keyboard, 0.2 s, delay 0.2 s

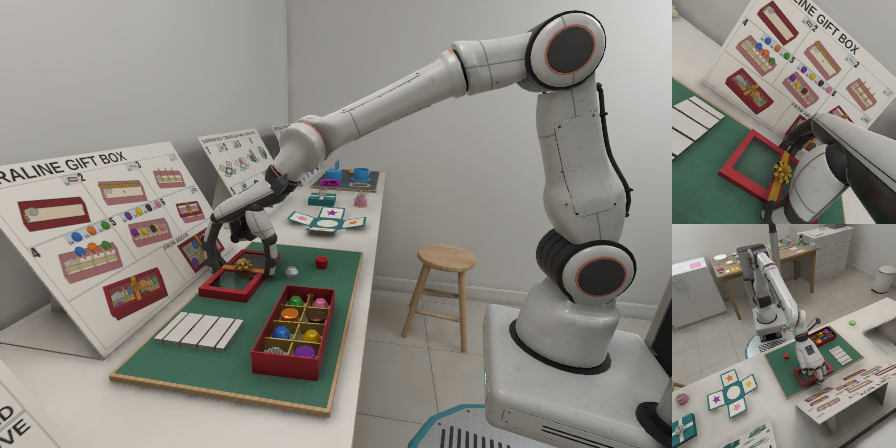R -185 323 628, 0 100 0, -98 0 19, 91, tips 21 9 177, 34 121 178, 9 121 178, -14 57 87, -30 57 79. Base. Camera 358, 1 33 94, 100 -3 0

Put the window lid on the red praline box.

> d6 r14 s7 x15 thumb 0 1 0 ring 0 0 -2 little 0 1 -2
